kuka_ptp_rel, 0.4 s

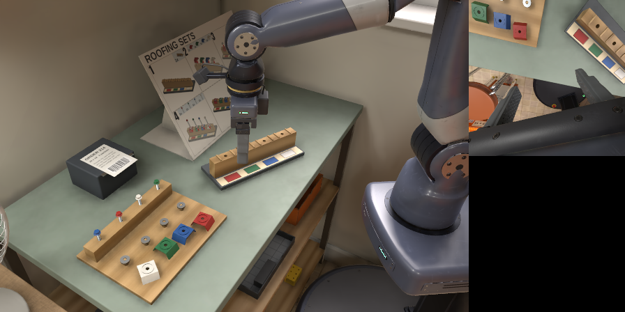R joints 5 21 85 0 75 2, 474 -37 198, 0 0 -100, -12 -99 0, 86. Torso joints 455. Base. Camera 554 616 672, -8 -79 -61, -100 9 1

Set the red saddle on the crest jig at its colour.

PTP_REL {A1 -3.88, A2 10.00, A3 -1.75, A4 0.24, A5 -8.29, A6 15.55}
GRIP(44.5)
